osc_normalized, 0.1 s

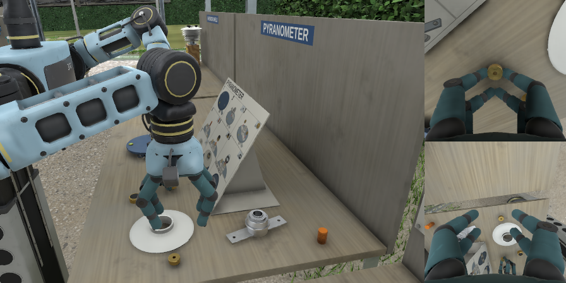R 386 -396 197, -1 0 -100, -100 6 1, 54, tips 19 -35 131, 19 35 131, -19 35 131, -19 -35 131. L 345 -16 26, 0 0 -100, -50 -87 0, 19, tips 19 17 130, 19 -18 131, -19 -7 127, -19 7 127. Base. Camera 398 -802 498, 10 91 -41, 99 -12 -3

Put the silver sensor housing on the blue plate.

[0.073, 0.065, -0.033, 0.000, 0.000, 0.031, 0.03, 0.000, 0.000, 0.000, 0.000, 0.000, 0.000, 0.000, 0.000, 0.000, 0.000, 0.000, 0.000, 0.013, 0.036, 0.095, -0.002, 0.000, -0.030, 0.92, 0.000, 0.000, 0.000, 0.000, 0.000, 0.000, 0.000, 0.000, 0.000, 0.000, 0.000, 0.000, 0.000, 0.000, 0.000]
